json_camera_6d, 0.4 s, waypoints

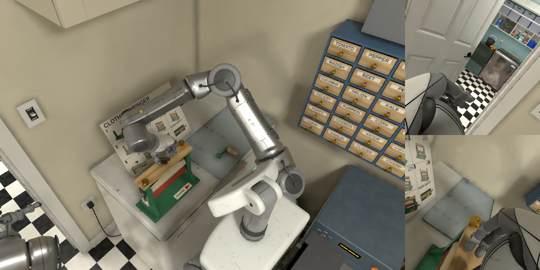R -150 86 1107, -1 69 73, 66 -54 52, 48, tips 13 18 134, 26 82 136, 6 82 136, -11 44 71. L -553 206 826, 0 -36 93, 100 -6 -3, 104, tips 9 10 133, 25 -112 135, 6 -113 135, -11 -113 131. Base. Camera 1124, 1 -68 -73
{"right": {"position": [-0.150, 0.086, 1.107], "rotation": [-0.750, -0.486, 0.450, 0.662, -0.540, 0.520], "gripper": 0.048, "thumb": [0.013, 0.018, 0.134], "index": [0.026, 0.082, 0.136], "middle": [0.006, 0.082, 0.136], "ring": [-0.011, 0.044, 0.071]}, "left": {"position": [-0.553, 0.206, 0.826], "rotation": [-0.067, -0.933, -0.354, 0.998, -0.061, -0.028], "gripper": 0.104, "thumb": [0.009, 0.010, 0.133], "index": [0.025, -0.112, 0.135], "middle": [0.006, -0.113, 0.135], "ring": [-0.011, -0.113, 0.131]}, "base": [0.000, 0.000, 0.000]}

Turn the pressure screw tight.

{"right": {"position": [-0.153, 0.082, 1.110], "rotation": [-0.749, -0.487, 0.450, 0.663, -0.540, 0.519], "gripper": 0.043, "thumb": [0.014, 0.022, 0.134], "index": [0.025, 0.082, 0.136], "middle": [0.006, 0.082, 0.135], "ring": [-0.011, 0.044, 0.071]}, "left": {"position": [-0.553, 0.206, 0.826], "rotation": [-0.066, -0.933, -0.354, 0.998, -0.060, -0.027], "gripper": 0.104, "thumb": [0.009, 0.010, 0.133], "index": [0.025, -0.112, 0.135], "middle": [0.006, -0.113, 0.135], "ring": [-0.011, -0.113, 0.131]}, "base": [0.000, 0.000, 0.000]}
